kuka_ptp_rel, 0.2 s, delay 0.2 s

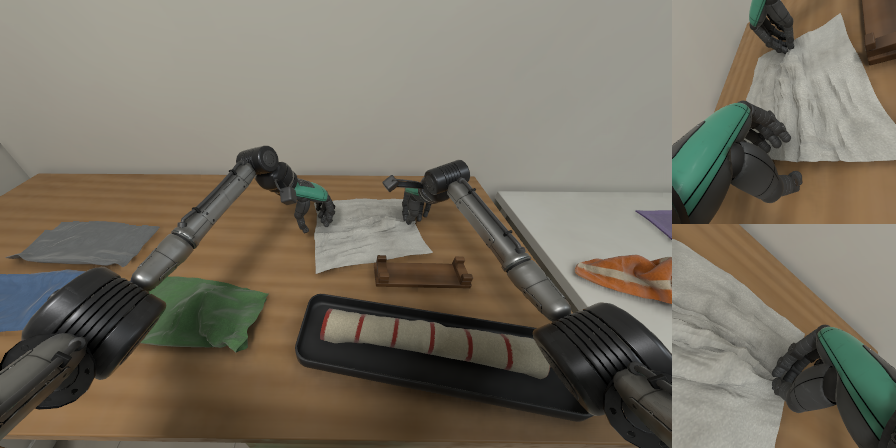R joints 53 18 -31 65 23 -66 20, 684 -195 874, 1 0 -100, 100 0 1, 0, tips 16 42 123, 22 55 125, 4 55 125, -13 50 122, -27 52 109. L joints 62 12 -39 57 61 -71 -38, 635 51 897, 0 0 -100, -50 87 -1, 39, tips 15 -20 124, 21 -74 125, 4 -74 125, -13 -75 122, -28 -77 109. Torso joints 274. Base. Head 0 35. Camera 128 0 1337, 76 0 -65, 0 -100 0

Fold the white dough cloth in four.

R: GRIP(0.6)
L: PTP_REL {A1 1.43, A2 -0.98, A3 0.26, A4 -3.22, A5 1.72, A6 -1.46, A7 -4.98}
L: GRIP(39.7)
